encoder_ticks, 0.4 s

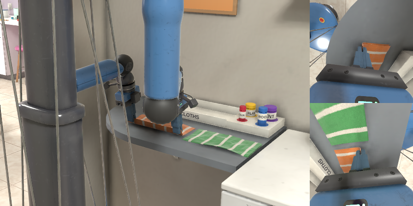R joints -29 -8 109 -6 -89 -62, 393 -71 27, 21 0 -98, -98 0 -21, 3. L joints -16 -12 112 -3 -88 -75, 393 141 27, 21 0 -98, 98 0 21, 3. Torso joints 775. Base. Camera -838 -843 569, 78 55 -29, 58 -81 1
1723,1952,3284,1982,1031,1344,3,1869,1906,3326,2008,1044,1200,3,775,0,0,2048

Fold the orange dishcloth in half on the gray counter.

1723,1950,3283,1984,1033,1345,24,1866,1903,3328,2008,1047,1202,22,775,0,0,2048
